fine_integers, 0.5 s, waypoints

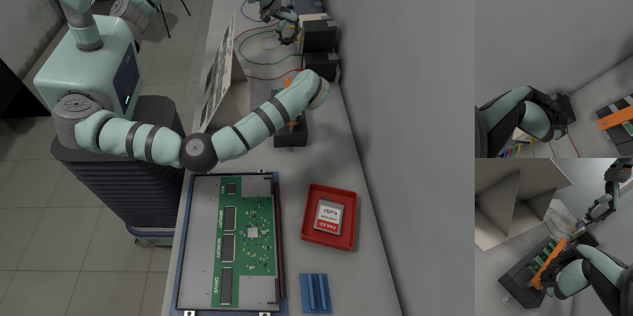R 617 -70 132, 0 1 -100, -4 100 1, 20, tips 12 22 104, 20 55 105, 5 55 105. L 611 176 222, 0 0 -100, -95 -30 0, 21, tips 13 -21 104, 20 -54 106, 6 -55 105. Base. Camera 532 -664 743, -10 58 -81, 99 4 -9
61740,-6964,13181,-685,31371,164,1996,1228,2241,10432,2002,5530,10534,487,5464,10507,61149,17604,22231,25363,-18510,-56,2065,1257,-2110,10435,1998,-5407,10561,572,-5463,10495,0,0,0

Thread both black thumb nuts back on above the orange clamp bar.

61834,-6377,12303,-2922,31256,75,500,1349,3312,10149,1868,4831,10327,484,5120,10399,61596,13342,14242,28361,-13612,-37,577,1358,-3219,10155,1857,-4739,10389,554,-5021,10326,2,4,2
